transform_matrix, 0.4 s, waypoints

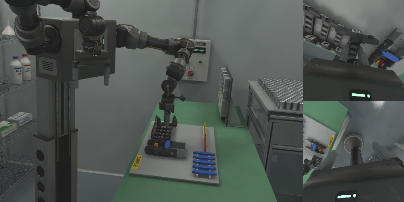R 390 -260 408, 0 0 -100, -33 -94 0, 110. L 369 328 107, 0 0 -100, 69 -72 0, 27. Base. Camera 1267 -1162 687, -54 80 -26, 82 57 6
right matrix: 0.943 -0.333 0.005 0.390 -0.333 -0.943 0.002 -0.260 0.004 -0.003 -1.000 0.408; gripper: 0.110
left matrix: 0.723 0.691 -0.001 0.369 0.691 -0.723 0.004 0.328 0.002 -0.004 -1.000 0.107; gripper: 0.027
base: 0.000 0.000 0.000

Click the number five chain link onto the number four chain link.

right matrix: 0.943 -0.333 0.005 0.390 -0.333 -0.943 0.003 -0.260 0.004 -0.004 -1.000 0.408
left matrix: 0.882 0.472 -0.001 0.371 0.472 -0.882 0.000 0.271 -0.001 -0.001 -1.000 0.082; gripper: 0.000
